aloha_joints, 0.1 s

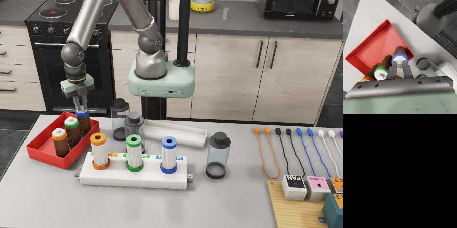R joints 43 23 18 109 -9 50 -60, 457 -224 147, 0 0 -100, -64 77 0, 16. Torso joints 579. Base. Camera 1514 161 911, -81 -3 -59, -5 100 2
[0.750, 0.399, 0.315, 1.899, -0.157, 0.873, -1.051, 0.15, 0.579, 0.000, 0.000, 0.000]

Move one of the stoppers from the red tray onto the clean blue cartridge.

[0.751, 0.395, 0.316, 1.896, -0.155, 0.880, -1.052, 0.00, 0.579, 0.000, 0.000, 0.000]
